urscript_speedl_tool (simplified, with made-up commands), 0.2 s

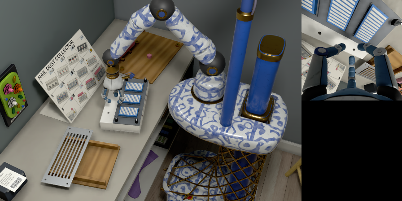R -186 1334 1345, -1 100 1, -14 1 -99, 35, tips 0 -26 146, 22 13 147, -22 13 147. Base. Camera 1462, -1 71 71, 100 1 0

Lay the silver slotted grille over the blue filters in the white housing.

speedl(in_tool([-0.116, 0.173, 0.026, 0.07, -0.01, 0.03]), a=5)
rq_move(136)
set_thumb([0.000, -0.053, 0.000])
set_index([0.051, 0.030, 0.000])
set_middle([-0.053, 0.030, 0.000])
set_base([0.000, 0.000, 0.00])
